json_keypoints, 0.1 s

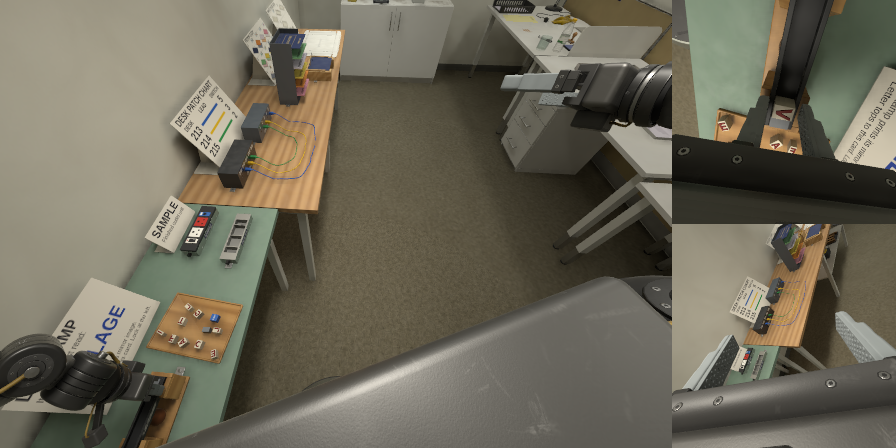R 419 -453 640, 91 18 -36, 4 -93 -37, 110. L 315 385 106, 0 -1 -100, 38 92 0, 34. Camera 121 -23 844, 57 -19 -80, -32 -95 0
{"right": {"points": [309.7, -475.3, 683.2, 416.5, -392.8, 663.4, 422.0, -513.7, 615.9]}, "left": {"points": [314.4, 385.4, 226.2, 325.0, 409.8, 106.1, 304.1, 359.8, 106.3]}}

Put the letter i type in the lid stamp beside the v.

{"right": {"points": [309.6, -475.4, 683.1, 416.5, -392.9, 663.3, 421.9, -513.8, 615.8]}, "left": {"points": [313.5, 385.9, 230.1, 324.1, 410.1, 109.9, 303.2, 360.1, 110.3]}}
